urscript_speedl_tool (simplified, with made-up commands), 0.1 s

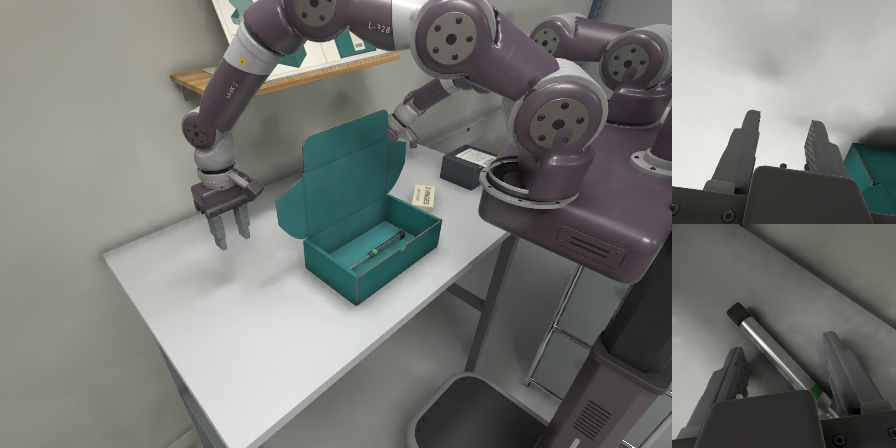R 87 547 1166, -67 74 -2, -2 0 100, 64. L -210 453 603, 1 100 -1, 73 0 68, 40. Base. Camera 1466, -1 58 82, 100 2 0

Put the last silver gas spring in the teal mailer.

right: speedl(in_tool([0.000, 0.000, 0.000, 0.00, 0.00, 0.00]), a=5)
right: rq_move(80)
left: speedl(in_tool([0.000, 0.000, 0.000, 0.00, 0.00, 0.00]), a=5)
left: rq_move(145)
set_base([0.000, 0.000, 0.00])
